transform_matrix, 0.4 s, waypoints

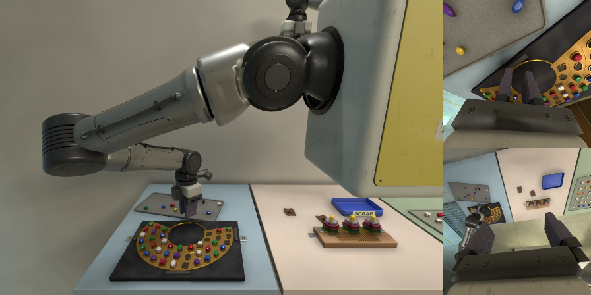R 525 46 569, 0 0 -100, 0 -100 0, 94. L 341 412 62, 0 0 -100, -78 -63 0, 21. Camera -340 317 456, 97 -2 -25, -2 -100 1
right matrix: 1.000 0.000 0.001 0.525 0.000 -1.000 0.000 0.046 0.001 0.000 -1.000 0.569; gripper: 0.094
left matrix: 0.629 -0.777 0.003 0.341 -0.777 -0.629 -0.002 0.412 0.003 -0.001 -1.000 0.062; gripper: 0.021

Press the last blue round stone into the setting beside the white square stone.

right matrix: 1.000 0.000 0.000 0.525 0.000 -1.000 0.000 0.046 0.000 0.000 -1.000 0.569
left matrix: 0.388 -0.921 0.004 0.453 -0.921 -0.388 -0.006 0.511 0.007 -0.001 -1.000 0.050
